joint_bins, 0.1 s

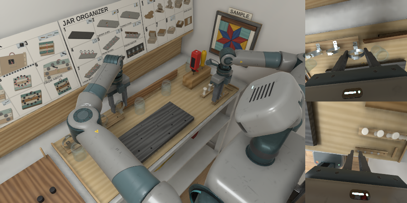R joints 92 86 -91 124 -88 89 -141, 425 -476 58, 0 3 -100, -2 -100 -3, 20. L joints 93 4 -90 61 93 -92 57, 710 -37 93, 0 0 -100, -1 -100 0, 63. Torso joints 619. Base. Camera 13 413 887, 52 -51 -68, -70 -71 0

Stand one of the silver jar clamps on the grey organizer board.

128 128 128 128 128 128 128 41 132 125 128 134 132 127 137 105 128 128 128 128
